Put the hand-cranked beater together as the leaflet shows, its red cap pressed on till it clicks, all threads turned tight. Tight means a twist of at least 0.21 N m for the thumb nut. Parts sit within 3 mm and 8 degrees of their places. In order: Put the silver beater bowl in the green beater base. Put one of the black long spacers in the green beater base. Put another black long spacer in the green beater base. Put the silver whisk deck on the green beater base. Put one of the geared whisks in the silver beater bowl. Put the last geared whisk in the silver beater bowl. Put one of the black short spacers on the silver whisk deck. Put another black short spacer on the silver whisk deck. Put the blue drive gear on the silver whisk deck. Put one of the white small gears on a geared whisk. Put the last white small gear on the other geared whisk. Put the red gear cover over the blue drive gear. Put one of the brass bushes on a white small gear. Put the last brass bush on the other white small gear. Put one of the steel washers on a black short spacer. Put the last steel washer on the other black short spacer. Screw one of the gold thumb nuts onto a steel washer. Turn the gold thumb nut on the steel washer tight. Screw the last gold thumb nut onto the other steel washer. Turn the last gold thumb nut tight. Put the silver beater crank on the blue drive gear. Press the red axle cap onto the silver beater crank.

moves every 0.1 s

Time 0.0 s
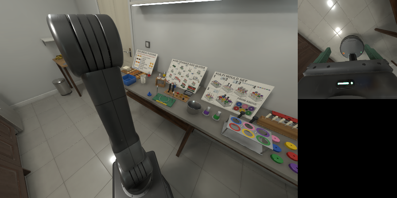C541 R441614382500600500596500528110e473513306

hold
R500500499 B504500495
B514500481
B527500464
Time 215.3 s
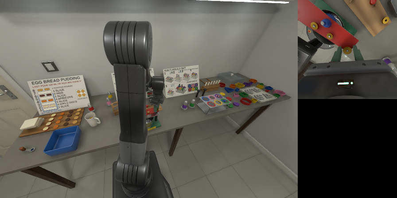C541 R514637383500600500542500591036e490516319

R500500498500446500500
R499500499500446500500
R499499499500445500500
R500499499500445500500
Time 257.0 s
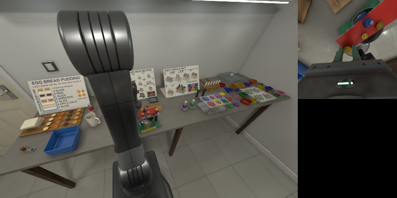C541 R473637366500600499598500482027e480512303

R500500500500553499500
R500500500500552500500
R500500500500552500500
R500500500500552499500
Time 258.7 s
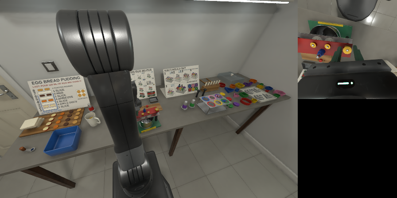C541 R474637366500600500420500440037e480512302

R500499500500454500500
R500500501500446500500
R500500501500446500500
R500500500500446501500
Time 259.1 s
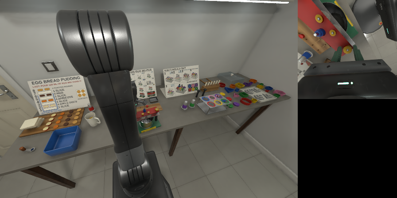C541 R474637366500600500488500401037e480512302

R500500500500446501500
R501500500500445500500
R500499500500445500500
R500499500500446500500
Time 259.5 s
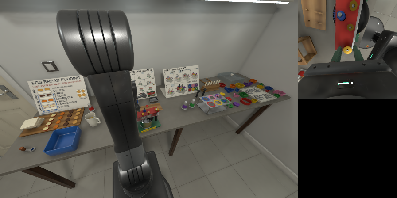C541 R474637366500600500565500424037e480512302

R500500500500446500500
R499500500500445500500
R499500500499445500500
R499500500499446500500
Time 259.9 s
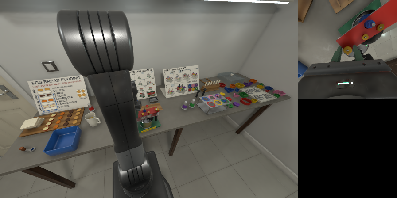C541 R473637366500600499600500496037e480512303

R500500500500446500500
R500499499500445501500
R499499499500445501500
R499500500500446500500
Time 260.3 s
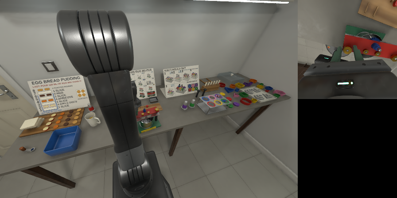C541 R473637366500600499577501563037e480512303

R500500499500446500500
R500500499500445500500
R500500499500445500500
R500500499500446500500
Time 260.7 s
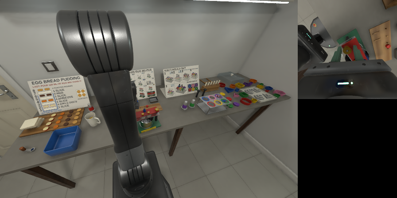C541 R473637366501600499506501600037e479512303

R500499499500446501500
R500499499500445501500
R501500499500445500500
R501500499500446500500
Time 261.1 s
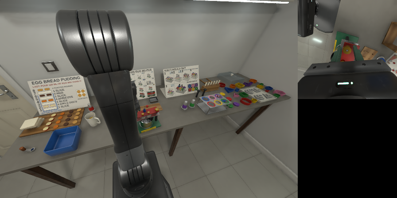C541 R473637366500600499424501565037e480512302

R501500499500446500500
R501500499500446501500
R500500499500449501481
R500499500500469500500
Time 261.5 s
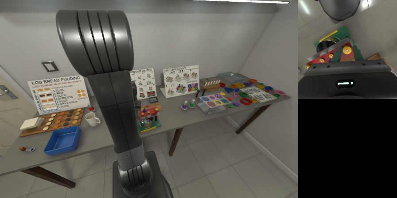C541 R473637366500600499400500495037e480512302

R500500500500492500500
R500500500500508500500
R499501500500519500500
R499501500500533500500
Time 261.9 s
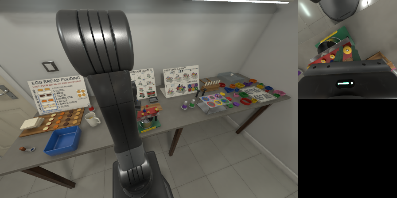C541 R473637366500600499401500512025e480512302

R499501500500547500500
R499501500501553500490
R499501500500554499500
R499501501500554500500
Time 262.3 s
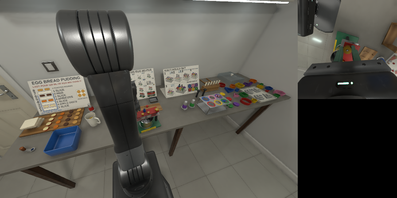C541 R473637366500600499437501578025e480512302

R499501501500554500500
R499501501500554499500
R499501501500554499500
R499501501500554500500
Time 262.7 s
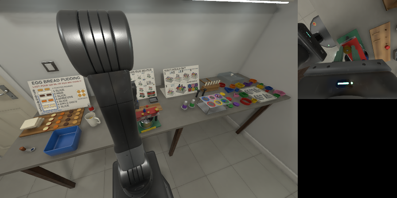C541 R473637366500600499512501599025e479512303

R500501501500553500500
R500501501500553500500
R500501501500554499500
R500501500500554499500
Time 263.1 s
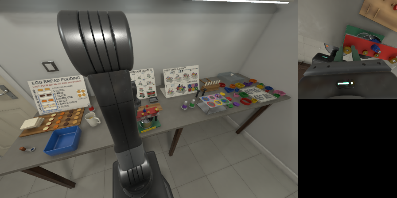C541 R473637366500600499580500560025e479512303

R500501500500554500500
R500501500500554500500
R500501500500554499500
R500500500500554499500
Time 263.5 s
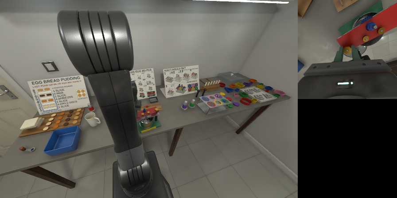C541 R473637366500600499600500495025e479512303

R500500500500554499500
R500500500500554499500
R500500500500554499500
R500500500500554499500
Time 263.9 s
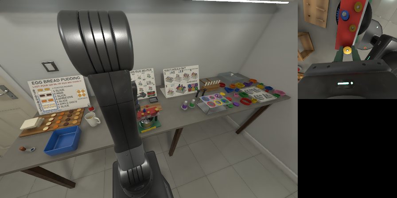C541 R474637366500600499557500418025e480512303

R500500499500553499500
R499500499500553499500
R499500499500554499500
R499500499500554500500
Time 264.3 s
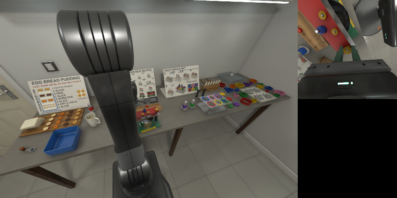C541 R474637366500600500481500402025e480512303

R499500499500553500500
R499500500500553500500
R499500500500550500511
R499500500500532499500
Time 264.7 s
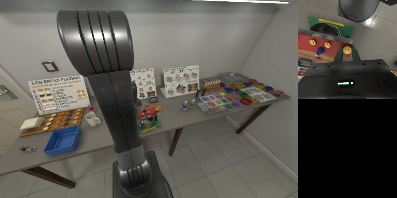C541 R474637366500600499419500441027e480512303

R499500500500512500500
R500500500500503500500
hold
hold
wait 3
